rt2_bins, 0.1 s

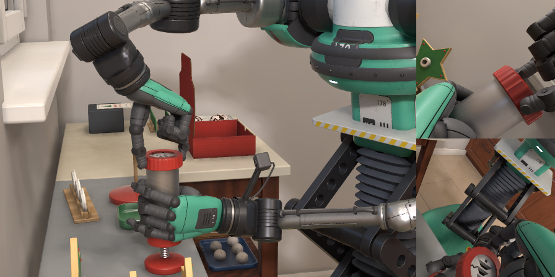R 488 -33 190, 0 0 -100, -100 -1 0, 37, tips 16 12 124, 16 83 125, 6 45 63, -10 43 56, -22 42 51. L 513 -70 128, 54 -82 19, -82 -56 -10, 6, tips 22 -26 126, 25 -56 122, 6 -37 103, -10 -35 100, -28 -75 110. Camera 967 813 453, -54 -81 -24, -83 56 -1

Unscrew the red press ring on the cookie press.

0 128 128 128 128 128 125 190 128 123 128 128 133 128 128 128 128 128 128 128 128 128 128 128 128 128 128 128 128 255 128 128 128 128 128 128 128 128 128 128 128 128 128 128 128
